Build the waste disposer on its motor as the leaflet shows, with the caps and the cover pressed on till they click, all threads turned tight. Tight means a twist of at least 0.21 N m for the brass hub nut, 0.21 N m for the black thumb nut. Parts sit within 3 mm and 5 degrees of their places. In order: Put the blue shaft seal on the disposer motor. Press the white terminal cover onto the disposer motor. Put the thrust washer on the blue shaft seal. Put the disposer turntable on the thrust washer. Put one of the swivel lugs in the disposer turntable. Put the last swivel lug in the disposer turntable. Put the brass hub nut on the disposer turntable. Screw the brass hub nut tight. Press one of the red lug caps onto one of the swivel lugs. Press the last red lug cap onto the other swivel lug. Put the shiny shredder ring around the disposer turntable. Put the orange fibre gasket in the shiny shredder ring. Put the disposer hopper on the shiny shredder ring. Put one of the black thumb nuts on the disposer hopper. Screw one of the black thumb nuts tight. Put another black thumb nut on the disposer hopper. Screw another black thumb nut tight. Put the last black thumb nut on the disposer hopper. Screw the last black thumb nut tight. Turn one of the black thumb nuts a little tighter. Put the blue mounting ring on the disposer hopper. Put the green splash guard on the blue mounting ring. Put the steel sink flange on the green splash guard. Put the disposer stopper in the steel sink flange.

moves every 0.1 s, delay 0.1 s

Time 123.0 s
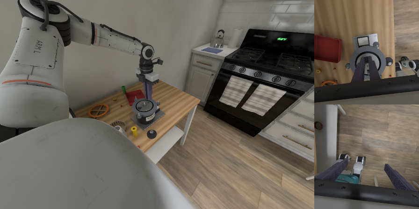C542 R582551237500600500571500429128e608496167 L491598377499600500570501429013e434503336 E545542

L500502500
L501502500
L501503500
L500503501
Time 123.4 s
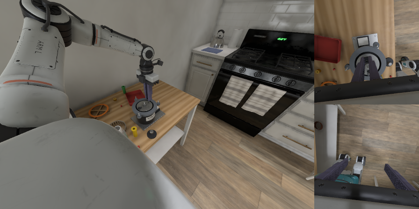C542 R582551237500600500571500429128e608496167 L491599377500600500570501429013e435504336 E545542

L500502501
L500502500
L501503500
L500504500
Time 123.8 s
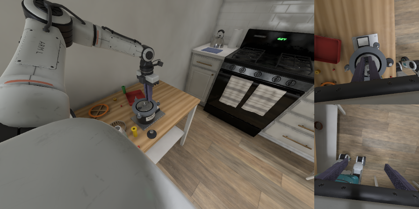C542 R582551237500600500571500429128e608496167 L491600377500600500570500429013e435504336 E545542

L500504500
L500505500
L500506500
L500505500
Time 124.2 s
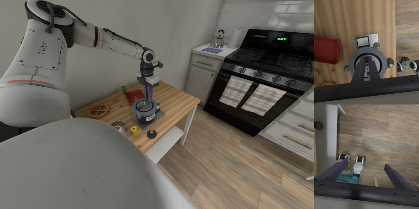C542 R582551237500600500571500429128e608496167 L491602377499600500570501429013e436505337 E545542

L500503500
L500501500
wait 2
L500501500
L500503500
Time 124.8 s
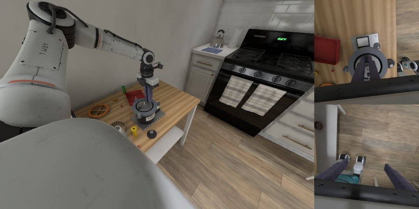C542 R582551237500600500571500429128e608496167 L491604377500600500570501429013e436505337 E545542

L500505500
L499506500
L499505500
L500503500
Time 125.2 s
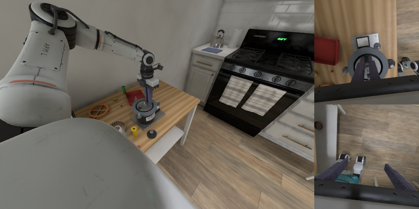C542 R582551237500600500571500429128e608496167 L491605377499600500570501429013e436506338 E545542

hold
L500500500
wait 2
L500500500500500500510
L500500500500500500509
hold
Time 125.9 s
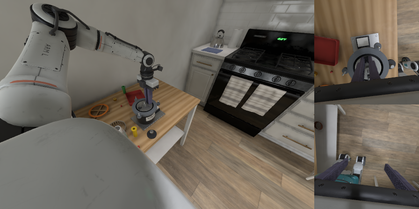C542 R582551237500600500571500429128e608496167 L491606377500600500570501429013e436506338 E545542

hold
L500499500
L500495500
L500489499
